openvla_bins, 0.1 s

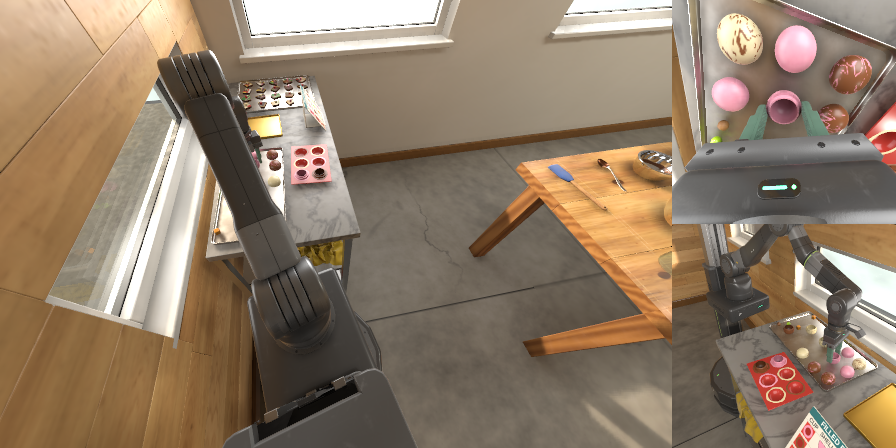R -342 -253 966, 0 57 82, 86 -42 29, 50. Base. Camera 692, 0 -56 -83

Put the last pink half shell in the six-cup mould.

128 127 127 128 128 128 107 128 128 128
